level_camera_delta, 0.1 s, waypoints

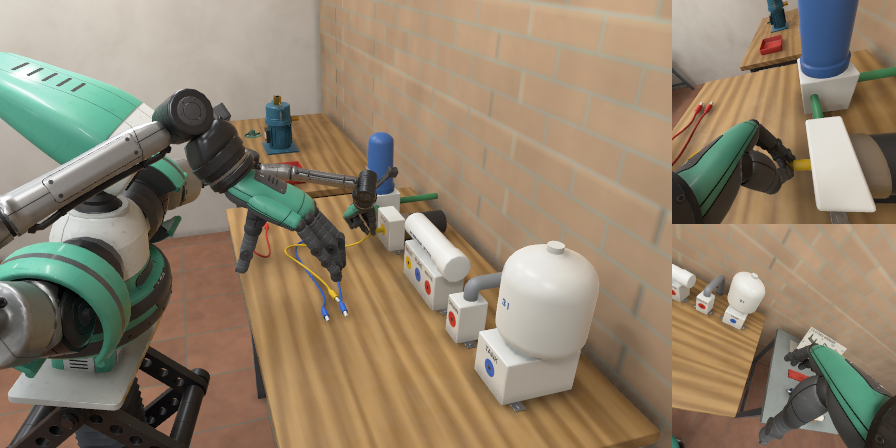R -64 356 595, 0 100 0, 100 0 1, 96, tips 15 -12 123, 21 106 124, 4 106 125, -13 107 122, -28 104 102. L 94 740 1426, 35 93 10, 57 -12 -81, 0, tips 13 -36 124, 24 -50 126, 6 -51 126, -10 -43 56, -22 -41 51. Base. Camera 793, 0 45 89, 100 1 0

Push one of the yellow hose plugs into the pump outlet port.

R504501501500500500500 L497501499500502498500t509456474i492524487m498523484r500500500l501500500 B501500499
